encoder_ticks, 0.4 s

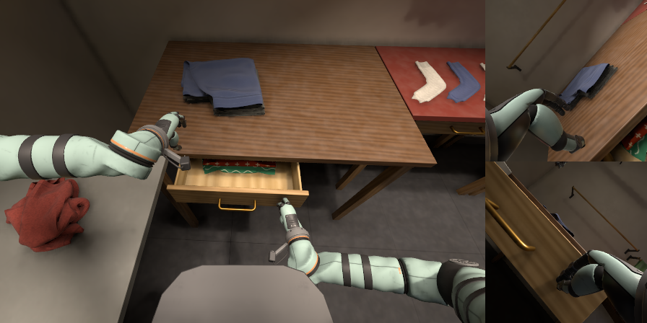R joints 24 41 -81 105 -35 -83 132, 380 -125 670, 59 7 -81, 80 9 59, 0, tips 12 37 104, 18 44 106, 3 43 104. L joints 67 67 -73 134 40 -90 118, 493 165 902, 34 -2 -94, -94 6 -34, 49, tips 12 -8 104, 18 -70 105, 3 -70 105. Torso joints 214. Base. Head 0 49. Camera 151 0 1322, 53 0 -85, 0 -100 0
2320,2515,1131,3247,1654,1109,3549,0,12,37,104,18,44,106,3,43,104,2808,2809,1213,3568,2501,1027,3391,49,12,-8,104,18,-70,105,3,-70,105,214,0,0,2048,2049,2603

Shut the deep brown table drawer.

2336,2497,1140,3185,1607,1130,3590,0,13,40,103,18,41,105,3,43,104,2808,2808,1213,3566,2501,1029,3390,49,12,-9,104,18,-70,105,3,-70,105,214,0,0,2048,2049,2601
